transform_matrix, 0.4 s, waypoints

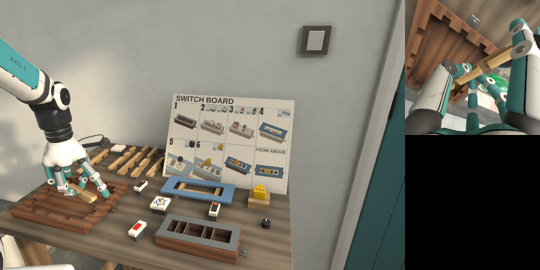R 410 -12 97, 0 -2 -100, -78 62 -1, 13, tips 0 -16 146, 91 -30 144, 8 12 146, -8 12 147, -90 -29 145. Base. Camera -176 -328 497, 91 -5 -40, -6 -100 -2
matrix: -0.621 -0.784 -0.004 0.410 -0.784 0.621 -0.021 -0.012 0.019 -0.010 -1.000 0.097; gripper: 0.013; thumb: 0.000 -0.016 0.146; index: 0.091 -0.030 0.144; middle: 0.008 0.012 0.146; ring: -0.008 0.012 0.147; little: -0.090 -0.029 0.145
base: 0.000 0.000 0.000

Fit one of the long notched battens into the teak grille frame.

matrix: -0.335 -0.942 -0.001 0.419 -0.942 0.335 0.000 0.024 0.000 0.001 -1.000 0.062; gripper: 0.001; thumb: 0.000 -0.004 0.141; index: 0.090 -0.029 0.145; middle: 0.007 0.003 0.142; ring: -0.006 0.003 0.142; little: -0.089 -0.030 0.145
